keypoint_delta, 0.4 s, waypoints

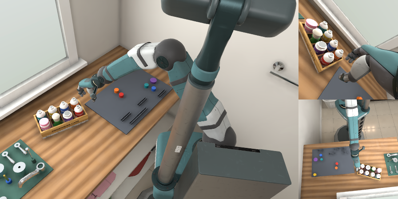R -210 887 777, 0 100 3, -85 -1 53, 52, tips 15 13 124, 24 80 125, 6 80 126. Base. Camera 1013, 8 75 66, 99 -11 0

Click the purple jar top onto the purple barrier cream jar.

R630500601498500487512500519t500500500i500500500m500500500 B500500500
